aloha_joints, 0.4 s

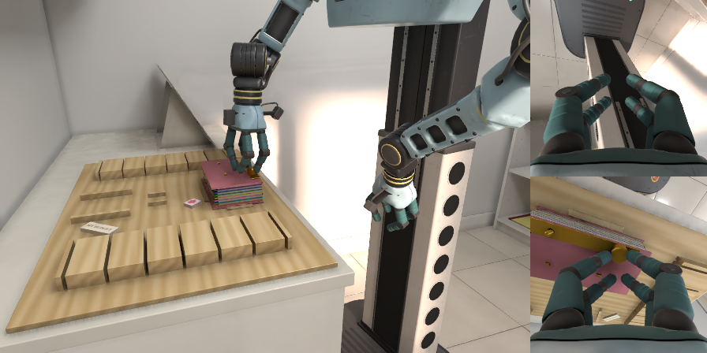R joints 22 27 -59 110 -151 95 144, 356 -72 885, 8 1 -100, -13 99 0, 18, tips 18 -17 130, 19 18 130, -19 11 129, -19 -11 128. L joints 32 45 -114 110 -140 38 3, 73 87 760, -31 -35 -88, 22 -93 29, 19, tips 19 18 131, 19 -18 131, -19 -18 131, -19 18 131. Torso joints 831. Base. Camera 666 633 1140, -43 -84 -34, -89 46 -2
[0.554, 0.778, -1.989, 1.920, -2.443, 0.663, 0.049, 0.17, 0.019, 0.018, 0.131, 0.019, -0.018, 0.131, -0.019, -0.018, 0.131, -0.019, 0.018, 0.131, 0.388, 0.464, -1.033, 1.922, -2.638, 1.652, 2.513, 0.16, 0.018, -0.017, 0.130, 0.019, 0.018, 0.130, -0.019, 0.011, 0.129, -0.019, -0.011, 0.128, 0.831, 0.000, 0.000, 0.000]

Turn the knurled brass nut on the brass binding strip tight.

[0.555, 0.778, -1.989, 1.920, -2.441, 0.663, 0.049, 0.18, 0.019, 0.018, 0.131, 0.019, -0.018, 0.130, -0.019, -0.018, 0.130, -0.019, 0.018, 0.130, 0.404, 0.466, -1.047, 1.913, -2.623, 1.644, 2.455, 0.04, 0.017, -0.017, 0.130, 0.019, 0.017, 0.130, -0.019, 0.011, 0.129, -0.019, -0.011, 0.129, 0.831, 0.000, 0.000, 0.000]
